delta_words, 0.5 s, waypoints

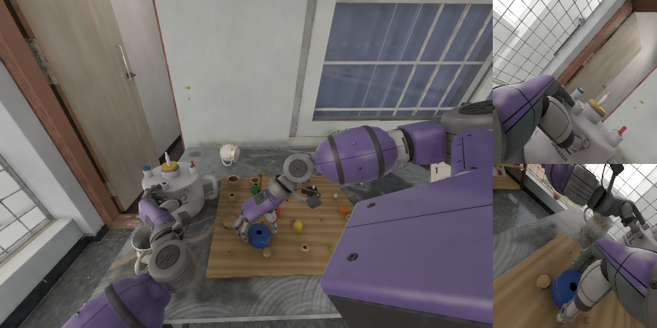R 28 407 306, 0 100 0, -98 0 -21, 69, tips 15 -5 125, 24 76 125, 6 82 125, -10 40 66. L -216 310 375, 8 13 99, 98 19 -10, 41, tips 15 -8 125, 15 -85 125, 6 -44 75, -10 -40 66. Base. Head -48 31. Camera 443, 0 51 86, 100 0 0

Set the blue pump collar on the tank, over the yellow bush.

R right 1 tipaway 0 open 4t500508500i500514500m500509500r500500500 L down 1 tipaway 0 close 1t500500500i498502501m500500500r500500500 B500500500 E500500
